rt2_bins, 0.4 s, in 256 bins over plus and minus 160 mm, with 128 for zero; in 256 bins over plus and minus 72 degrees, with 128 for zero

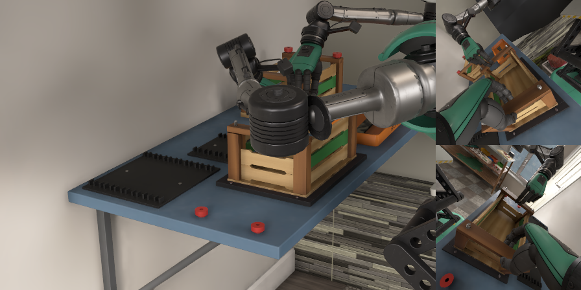R 458 -128 141, -5 1 -100, 0 100 1, 25, tips 15 27 124, 23 66 125, 7 66 125, -10 43 56, -22 42 50. L 437 119 144, -1 1 -100, 1 100 1, 25, tips 15 -25 124, 23 -65 125, 6 -65 125, -10 -42 56, -22 -42 51. Base. Camera -284 1435 667, 51 -79 -35, -84 -54 -3

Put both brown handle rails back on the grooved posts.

0 128 128 128 128 128 128 226 128 115 131 129 134 130 128 133 130 128 128 128 128 128 128 128 128 127 128 128 128 226 128 142 132 129 122 130 128 123 130 128 128 128 128 128 128 128 128 128
